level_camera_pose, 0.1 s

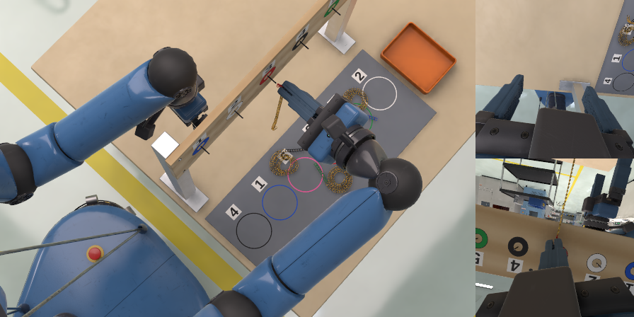R 86 1097 309, -64 32 70, -59 38 -71, 1. L -94 1298 333, 0 100 0, 67 0 -74, 94. Camera 1480, 0 98 18, 100 0 0
R522774327436532570441538429001 L476825333500600500567500426094

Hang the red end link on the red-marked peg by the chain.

R521774328436532570441538429003
